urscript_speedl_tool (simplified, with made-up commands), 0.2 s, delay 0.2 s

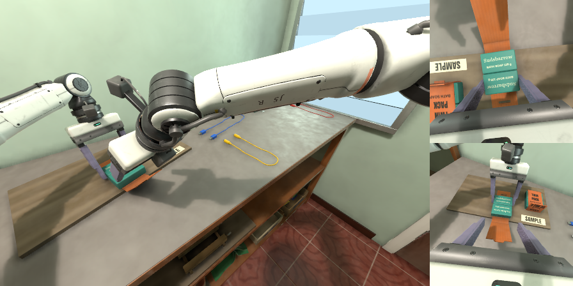R -190 259 289, -55 74 40, 58 0 81, 94. L -323 358 386, 21 96 -15, -58 0 -81, 92. Base. Camera 389, 0 56 83, 100 0 0

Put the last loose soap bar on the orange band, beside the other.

right: speedl(in_tool([-0.115, -0.001, 0.037, 0.01, -0.17, 0.00]), a=5)
right: rq_move(146)
left: speedl(in_tool([0.000, 0.000, 0.000, 0.00, 0.00, 0.00]), a=5)
left: rq_move(80)
set_base([0.000, 0.000, 0.00])
